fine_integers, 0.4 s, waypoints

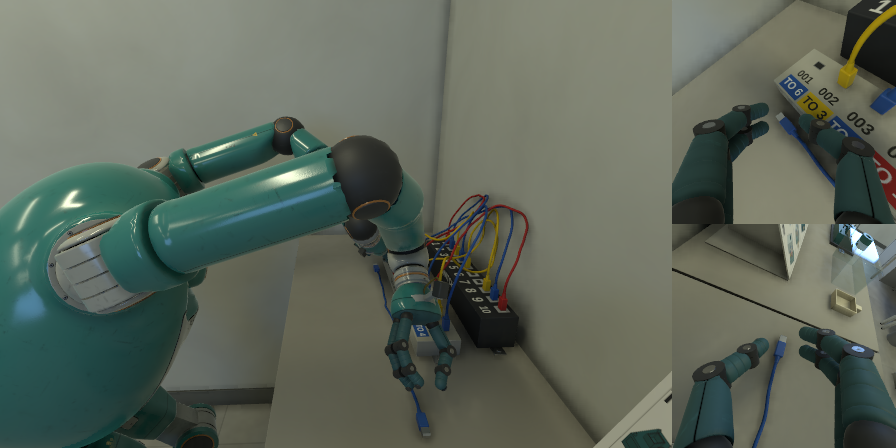R 491 -334 69, -22 -76 -61, -94 0 34, 33, tips 0 -26 145, 12 25 147, -12 25 147. L 620 135 60, 46 62 -63, 57 -75 -33, 33, tips 0 25 146, 12 -25 147, -12 -25 146. Base. Camera 226 -723 479, 29 90 -33, 95 -31 -1
49116,-33362,6901,17288,-14741,4531,3314,0,-2567,14536,1152,2460,14709,-1151,2455,14686,62046,13499,5984,-23559,-5972,-8976,3292,0,2542,14559,1151,-2464,14663,-1151,-2456,14633,0,0,0

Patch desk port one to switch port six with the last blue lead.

48603,-33775,5057,17126,-14733,4536,2232,0,-1928,14536,1151,1770,14661,-1151,1798,14638,62028,13487,5967,-23573,-6009,-8980,3292,0,2554,14556,1152,-2476,14657,-1152,-2469,14627,4,1,-1
